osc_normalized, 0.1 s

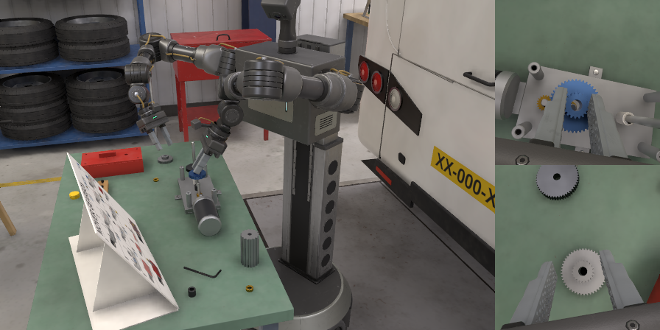R 365 -335 908, -9 53 -85, 98 17 0, 45. L 461 -7 962, 46 -27 -84, -50 -86 0, 22. Base. Camera 1262 1070 1633, -62 -65 -45, -72 69 -1

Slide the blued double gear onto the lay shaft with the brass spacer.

[0.000, 0.000, 0.000, 0.000, 0.000, 0.000, 0.19, 0.000, -0.001, -0.028, 0.001, -0.001, 0.005, 1.00, 0.000, 0.000, 0.000]
